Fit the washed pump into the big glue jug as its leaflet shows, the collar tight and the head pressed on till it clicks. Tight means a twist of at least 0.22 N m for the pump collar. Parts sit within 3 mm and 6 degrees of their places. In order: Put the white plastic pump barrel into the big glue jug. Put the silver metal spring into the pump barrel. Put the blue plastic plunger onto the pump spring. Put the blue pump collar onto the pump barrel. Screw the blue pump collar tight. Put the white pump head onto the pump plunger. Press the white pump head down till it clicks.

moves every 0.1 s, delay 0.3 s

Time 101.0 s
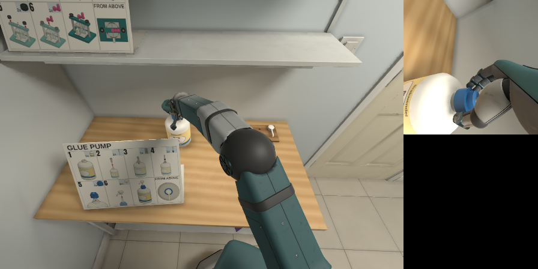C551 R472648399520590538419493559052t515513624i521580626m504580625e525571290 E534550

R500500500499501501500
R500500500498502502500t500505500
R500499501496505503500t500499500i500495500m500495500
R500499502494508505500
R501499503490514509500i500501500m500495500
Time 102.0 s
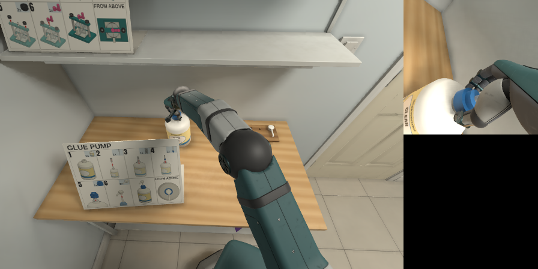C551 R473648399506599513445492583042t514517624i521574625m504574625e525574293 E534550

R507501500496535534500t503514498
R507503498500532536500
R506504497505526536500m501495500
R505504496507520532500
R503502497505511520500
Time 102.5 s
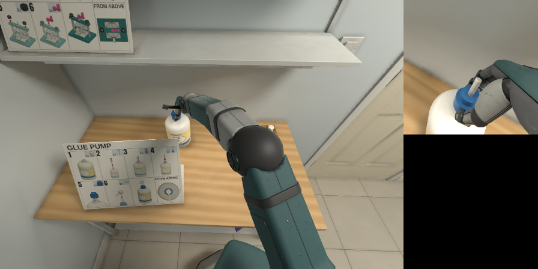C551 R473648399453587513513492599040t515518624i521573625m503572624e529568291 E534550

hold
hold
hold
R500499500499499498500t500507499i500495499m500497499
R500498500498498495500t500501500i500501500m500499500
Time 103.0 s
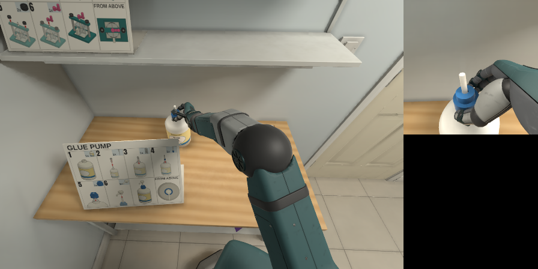C551 R474649399433568529533493594041t515518624i521574625m504573625e530567290 E534550

R499497501497494488500t500498500i500502500m500502500
R497496502495488479500t500496500i500504500m500504500
R495496502495480470500t500496500i500505500m500507500
R494496502497472465500t499496500m500505500
R494497501501467464500t500499500
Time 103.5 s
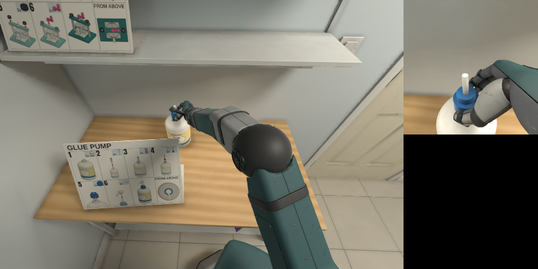C551 R474648399448584516518492598047t516515625i522577625m504576625e530567290 E534550

R494498500506464466500
R494499498510462469500t500501500
R495500497514462471500
R496501495519463473500
R497502494522466477500
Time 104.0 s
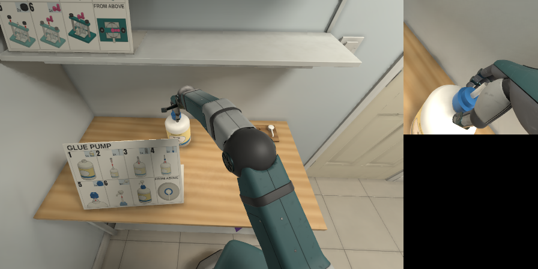C551 R473648399497600507457492590052t515513625i522580625m504580625e526574293 E534550

R498501496515479486500
hold
R500500500501499499500
hold
hold
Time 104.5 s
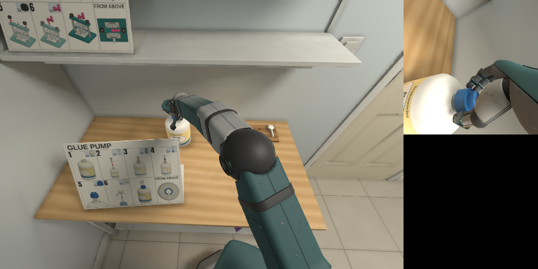C551 R472648399519590538419493559052t515513625i522580625m504580625e525571290 E534550

R500500500498501501500t500505500i500495500m500495500
R500500501497503502500
R501500501496505503500t500505500i500495500m500495500
R501499501494508505500t500499500i500495500m500495500
R501499502490514509500t500499500i500495500m500495500
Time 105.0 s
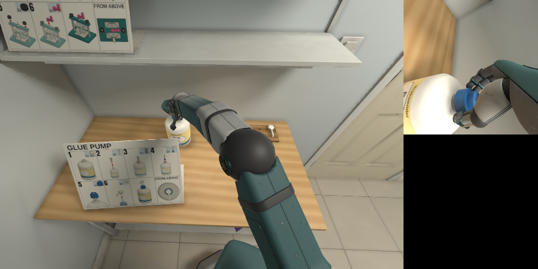C551 R472649398519591536420493560046t515516625i522577626m504577625e525571291 E534550

R502499504487520514500t500501500i500499500m500499500
R504499504485528520500t500508499i499497499m500499499
R505499503485535525500t501514498i499494499m500498499
R506500502488537529500t501516498i499490498m500496499
R506500501492537531500t502514498
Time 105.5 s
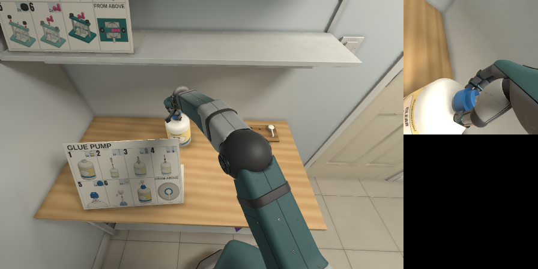C551 R473648399506599513445492583043t515516625i522574626m504574625e525574293 E534550

R507501500497535534500t502515498i499488498m500494499
R507502498501532536500
R506503497504527536500
R506503497506520532500t501515497
R504502497505511520500
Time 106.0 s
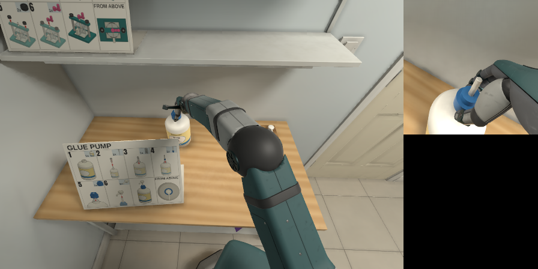C551 R473649399448584516518492598040t515518625i521573626m504573625e529568291 E534550

hold
hold
R501499499500500500500
Rt501512498i500491498m501497499
R500498499499499498500t500504500i500497500m500499500
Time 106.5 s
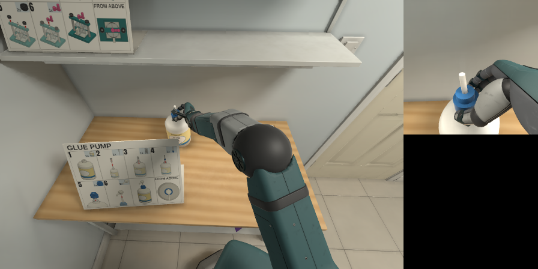C551 R474649399432568529534493594041t515518625i521574626m504573625e530567290 E534550

R499498500499497495500t500499500i500501500m500501500
R498497501497493487500t500497500i500503500m500503500
R497496502495488479500t500495500i500505500m500505500
R495496502495480470500t500495499i500507499m500506500
R494497502497472465500t500498499i500504499
R494498501501467464500t500501500
R494498500505464466500
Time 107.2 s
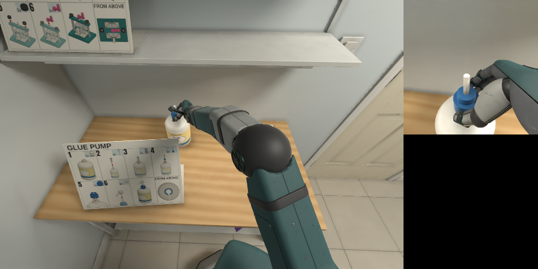C551 R474649399447583517519492598049t515513625i521578626m504577625e529568291 E534550

R494499498510462469500i500499500
R495500497515462471500
R496501495519463473500
R497501494521466476500
R498500496515479485500
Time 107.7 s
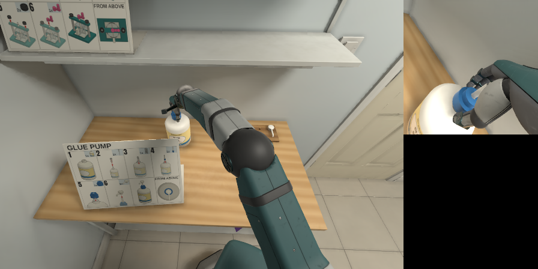C551 R473648399502599510451492587052t515513625i521580625m504580625e525574293 E534550

hold
R500500500
hold
Rt500505500i500495500m500495500
R500500500499501501500
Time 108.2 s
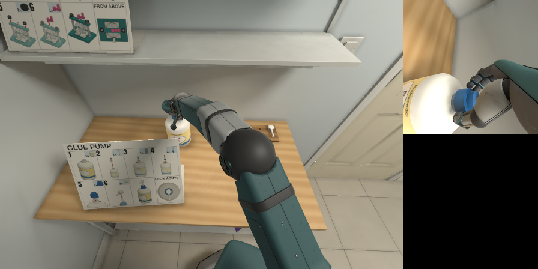C551 R472648398520590538419493558052t515513625i521580625m504580625e525571290 E534550

R500500501498503502500t500505500i500495500
R501500501496505503500t500499500i500495500m500496500
R501499502494508505500i500495500m500496500
R501499503490514509500i499500500m500496500
R502499503487520514500t501507499i499498499m501500500
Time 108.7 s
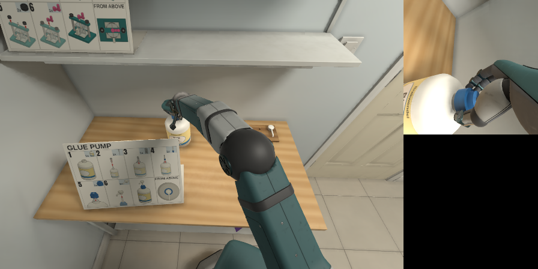C551 R472649399518593533423493563044t515516625i521574625m504575625e525571291 E534550

R504499503485528520500t501513498i499495499m501500500
R505499503485535525500t501517497i500491498m500498499
R505500502488537529500m500496499
R506500501492537531500t502515498i500490498m500495499
R507501500497535534500
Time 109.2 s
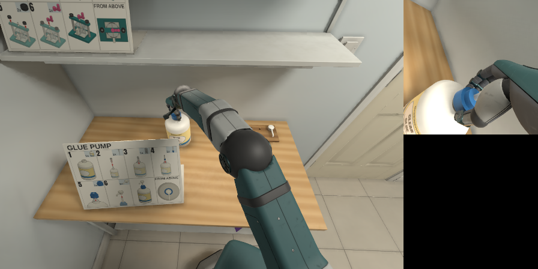C551 R473649399497600507458493590041t514518624i521574625m504574625e526574294 E534550

R507502499501532536500
R506503497504527536500
R505503497506520532500
R504502498505511520500
hold
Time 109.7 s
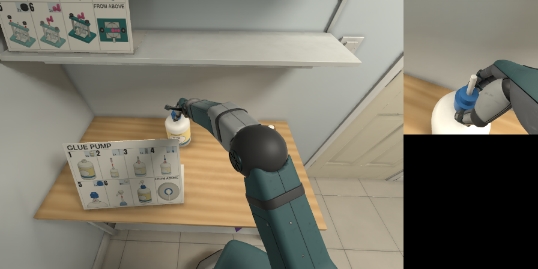C551 R473649399443580520523492597040t515518624i522573625m504574625e530567290 E534550

hold
hold
R501499500500499498500t501508499i499495499m500498499
R500498500499498495500t499500500i500501500m500499500
R499497501496494488500t500498500i500502500m500502500
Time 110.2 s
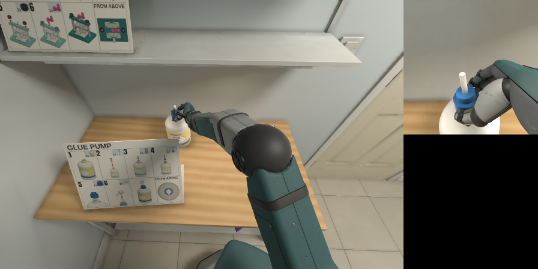C551 R474649399433568529533493594041t515518624i522574625m504574625e530567290 E534550

R498496502495488480500t500496500i500504500m500504500
R495496502496480471500t500496500i500504500m500505500
R494496502497472465500
R494498501501467464500t500499500i500502500
R494498500505463466500m500501500
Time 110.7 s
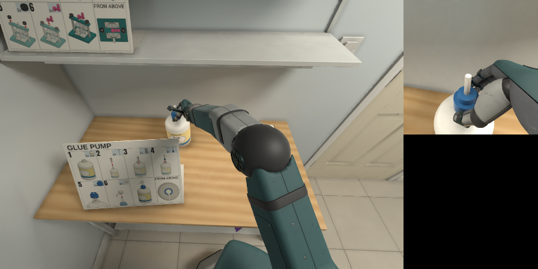C551 R473649399452587514513492599049t515514625i522577625m504577625e529568291 E534550

R494499498510462468500t500501500
R495500497514462471500
R496501495519463473500m500501501
R497501494522466477500
R499501496515479486500
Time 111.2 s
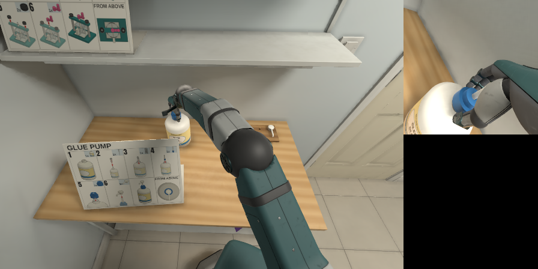C551 R473649399506599513444492583051t515513625i522579625m504579625e525574293 E534550

R500500498505493495500
R500500500
R500500500500500500500
hold
Rt500505500i500495500m500494500
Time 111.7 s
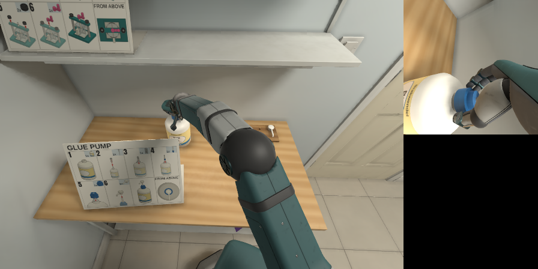C551 R472649398520590538419493558051t515513625i522579625m504580626e525571290 E534550

R500500500499501501500
R500500500498503502500t500505500i500495500m500494500
R500499501496505503500t500499500i500495500m500494500
R500499502494508505500t500499500i500498500m500499500
R501499502490514509500t501506499i499497499m500498499
R503499503487521514500t501514498i499496499m500498498
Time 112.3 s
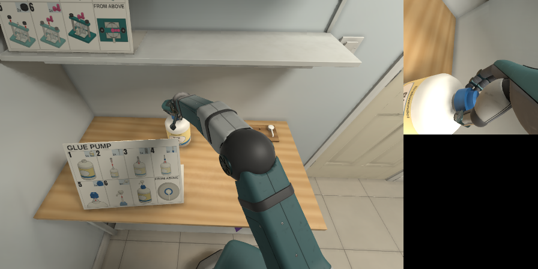C551 R472649399518593533423493563043t515515625i522574626m504573626e525571291 E534550

R504499504485528520500t502517497i499493498m500495498
R505499504485534525500i500492499
R506500503488537529500t501515498i500491499m500494499
R506501501492537532500
R506502499496535534500i499491498
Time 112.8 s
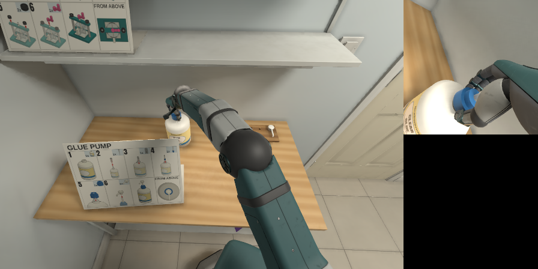C551 R473649399492600505465492593040t515518624i521573625m504574625e526575294 E534550

R507503498500532536500
R506504497505527536500
R505504496507520532500
R504502497505511520500
hold
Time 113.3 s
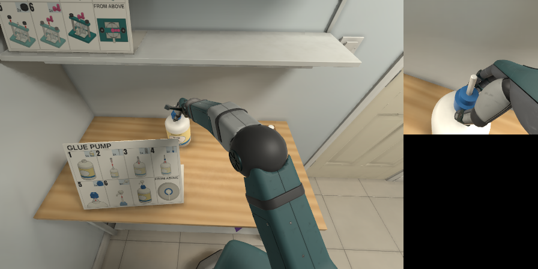C551 R474649399439576523527492596040t515518624i521573626m504573625e530567290 E534550

hold
hold
R500498500499499498500t500507499i500495499m500497500
R500498500498497495500t500501500i500501500m500499500
R499497501497493487500t500498500i500502500m500502500
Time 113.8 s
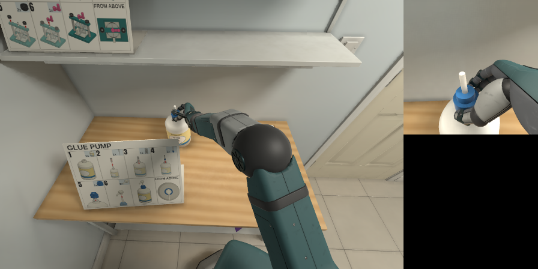C551 R474649399432568529534493594040t516518625i521574626m504573625e530567290 E534550

R497496502495488479500t500496500i500504500m500504500
R495496502495480471500t499495500i500506500m500506500
R494497502497472465500
R494497501501466464500t499499500i500502500
R494498500505464466500
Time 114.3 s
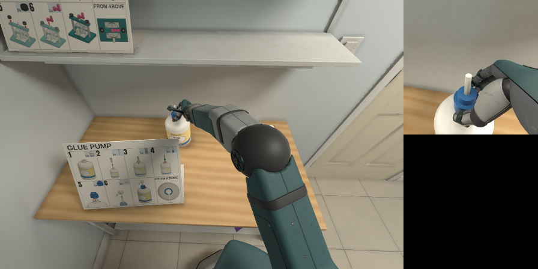C551 R473649399458590510507492599051t516513625i522579626m504578625e529568291 E534550

R494499498510462469500
R495500497515462471500t500501500
R496501495520463473500
R497501494522466476500
R498500496514479485500
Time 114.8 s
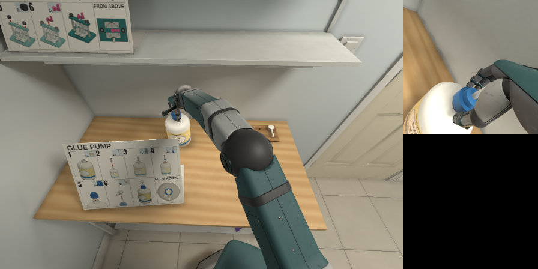C551 R473649399506599514444492583052t515513625i522580626m504580625e525574293 E534550

R500500499505493495500
R500501500
hold
Rt500505500i500495500m500495500
R500500500499501501500
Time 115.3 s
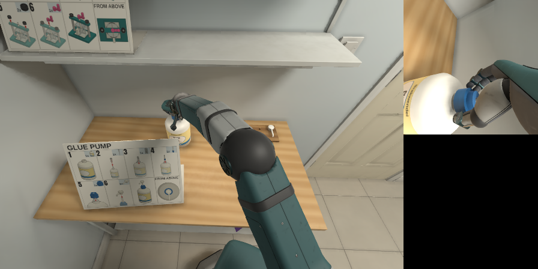C551 R472649398520590538419493558052t515513625i522580626m504580625e525571290 E534550

R501499501498503502500t500505500i500495500m500495500
R501499501496505503500t500499500i500494500m500495500
R500499502494508505500i500494500m500495500
R501499503490514509500t500504499i500498499m500499499
R503499503487521514500t501511498i499497499m500499499
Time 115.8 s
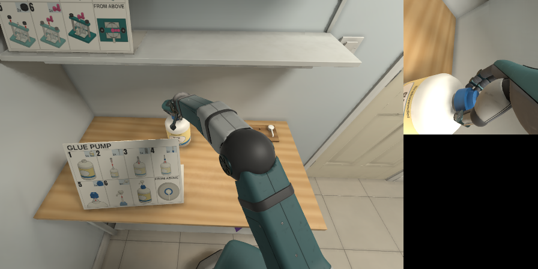C551 R472649399518593533423493563043t515515625i522574626m504574625e525571291 E534550

R504499503485528520500t501517497i499494498m500498499
R505499503485534525500i499492498m500496499
R505500503488537529500t502515498i499490498m501495499
R506500501492537532500
R507501500496535534500
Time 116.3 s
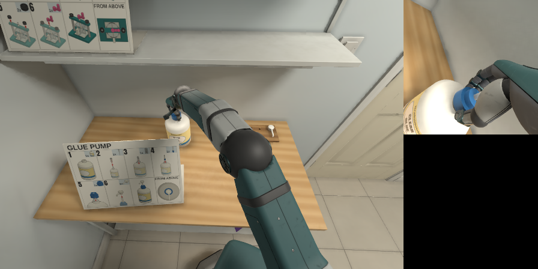C551 R473649399497600507458492590040t514518624i521574625m504574625e526574294 E534550

R507503498500532536500
R506503497505527536500
R505503497507520532500
R504502498505511520500
R502500499
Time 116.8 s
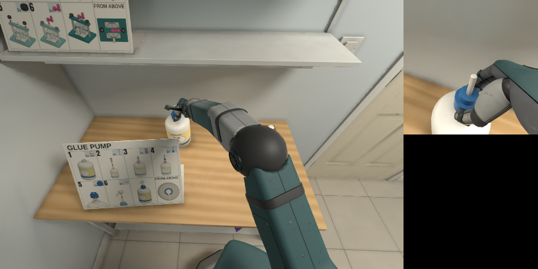C551 R474649399443580520523492597040t515518624i521573625m504573625e530567290 E534550

hold
R501499499500500500500
hold
Rt500511498i500492499m500497500
R501498500500499498500t500504500i500497500m500499500
R500497500499497495500t500499500i500501500m500501500
R499496501496493487500t500497500i500503500m500503500
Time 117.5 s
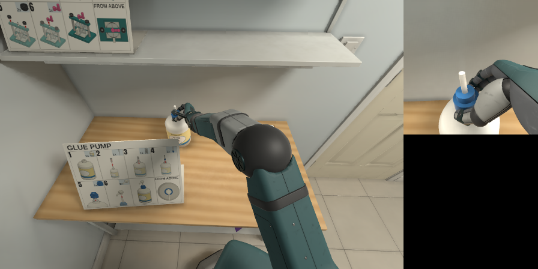C551 R474649399432568529534493594041t516518624i521574626m504574625e530567290 E534550

R497496502495488479500t500495500i500505500m500505500
R495496502496480471500m500504500
R494497503497472465500i500503500
R494498501501467464500t499500500m500501500
R494498500505464466500m500501500
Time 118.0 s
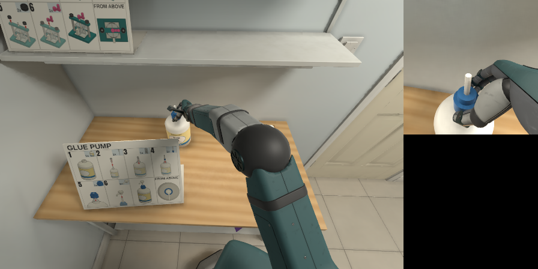C551 R473649399452587514513492599050t516513625i521579626m504578625e529568291 E534550

R494498498510462468500
R495500497514462471500
R496501495519463473500
R497502494522466476500
R499501496515479486500
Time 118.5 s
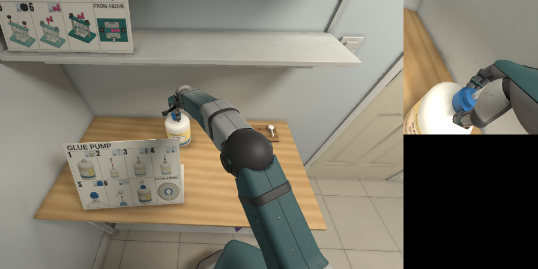C551 R473649399506599513444492583052t515513625i521580626m504580625e525574293 E534550

R500500498505493495500
R500500500
R500500500500500500500
hold
Rt500506500i500495500m500495501
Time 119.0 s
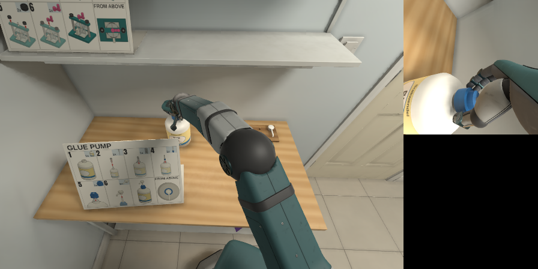C551 R472649398520590538419493559052t515513625i521580626m504580625e525571290 E534550

R500500500499501501500
R500500500498503502500i500494500m500495500
R500499501496505503500t500500499i500494500m500494500
R500499502494508505500i500496500m500494500
R501499502490514509500t501506499i500496499m500498499
R503499503487521514500t501513498i500495498m500498498
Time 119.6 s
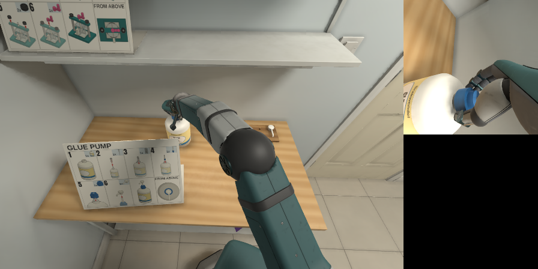C551 R472649399519592534422493562043t515516625i521574626m504575626e525571291 E534550

R504499503485528520500t502518498i500492498m500497498
R505499503485534525500t502515498i499491498m500495499
R506500503488537529500i499490498
R506501501492537532500
R506502500496535534500
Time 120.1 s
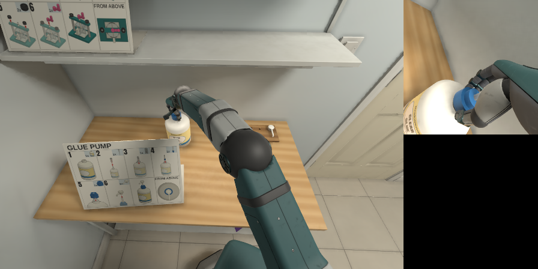C551 R473649399497600507458492590040t515518624i522573625m504574625e526574294 E534550

R507503498500532536500
R506503497505526536500
R505503497507520532500
R504502497505511520500
hold
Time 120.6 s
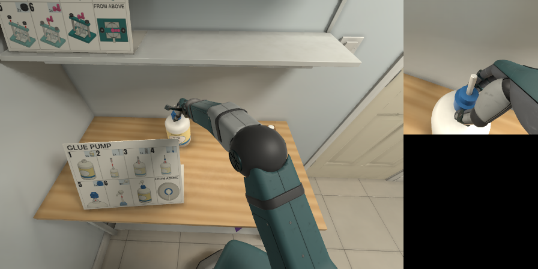C551 R474649399443580520523492597040t515518624i521573625m504573625e530567290 E534550

hold
R501499499500500500500
Rt499514498
Rt499511498i499492498m500496499
R501498499499499498500t500504500i500497500m500499500
R500497500499497495500t500499500i500501500m500501500
R499497501497493487500t500497500i500503500m500503500
